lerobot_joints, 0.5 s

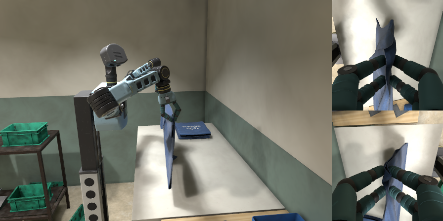R joints 12 107 19 128 -67 93 42, 365 -314 457, 24 0 -97, -97 0 -24, 1, tips 19 -10 129, 19 7 128, -19 8 128, -19 -8 129. L joints 124 77 -88 129 -72 104 55, 366 273 458, 24 0 -97, 97 0 24, 1, tips 19 10 129, 19 -7 128, -19 -8 129, -19 9 129. Torso joints 828. Base. Camera 244 -1409 801, 8 96 -27, 100 -9 -2
{"right_j1.pos": 11.6, "right_j2.pos": 106.7, "right_j3.pos": 19.4, "right_j4.pos": 127.8, "right_j5.pos": -66.6, "right_j6.pos": 92.5, "right_j7.pos": 41.7, "right_grip.pos": 1, "right_thumb_x.pos": 18.7, "right_thumb_y.pos": -9.8, "right_thumb_z.pos": 128.6, "right_index_x.pos": 18.6, "right_index_y.pos": 7.1, "right_index_z.pos": 128.0, "right_middle_x.pos": -18.6, "right_middle_y.pos": 7.9, "right_middle_z.pos": 128.4, "right_ring_x.pos": -18.6, "right_ring_y.pos": -8.4, "right_ring_z.pos": 128.6, "left_j1.pos": 124.4, "left_j2.pos": 77.0, "left_j3.pos": -88.0, "left_j4.pos": 129.4, "left_j5.pos": -72.2, "left_j6.pos": 103.7, "left_j7.pos": 54.7, "left_grip.pos": 1, "left_thumb_x.pos": 18.8, "left_thumb_y.pos": 9.6, "left_thumb_z.pos": 128.9, "left_index_x.pos": 18.6, "left_index_y.pos": -7.3, "left_index_z.pos": 128.4, "left_middle_x.pos": -18.6, "left_middle_y.pos": -8.1, "left_middle_z.pos": 128.8, "left_ring_x.pos": -18.6, "left_ring_y.pos": 8.8, "left_ring_z.pos": 129.0, "t1.pos": 828.3, "forward.pos": 0.0, "left.pos": 0.0, "turn_left.pos": 0.0}

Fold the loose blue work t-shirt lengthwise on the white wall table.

{"right_j1.pos": 15.3, "right_j2.pos": 111.1, "right_j3.pos": 24.8, "right_j4.pos": 123.0, "right_j5.pos": -59.7, "right_j6.pos": 96.4, "right_j7.pos": 39.7, "right_grip.pos": 0, "right_thumb_x.pos": 18.7, "right_thumb_y.pos": 10.9, "right_thumb_z.pos": 116.8, "right_index_x.pos": 18.6, "right_index_y.pos": -22.4, "right_index_z.pos": 107.3, "right_middle_x.pos": -18.6, "right_middle_y.pos": -22.2, "right_middle_z.pos": 107.5, "right_ring_x.pos": -18.6, "right_ring_y.pos": 22.3, "right_ring_z.pos": 107.5, "left_j1.pos": 129.2, "left_j2.pos": 73.5, "left_j3.pos": -82.1, "left_j4.pos": 124.3, "left_j5.pos": -66.8, "left_j6.pos": 110.1, "left_j7.pos": 55.6, "left_grip.pos": 0, "left_thumb_x.pos": 18.7, "left_thumb_y.pos": -12.0, "left_thumb_z.pos": 116.9, "left_index_x.pos": 18.6, "left_index_y.pos": 22.8, "left_index_z.pos": 106.7, "left_middle_x.pos": -18.6, "left_middle_y.pos": 22.8, "left_middle_z.pos": 106.8, "left_ring_x.pos": -18.6, "left_ring_y.pos": -23.0, "left_ring_z.pos": 106.7, "t1.pos": 828.3, "forward.pos": 0.0, "left.pos": 0.2, "turn_left.pos": 0.0}
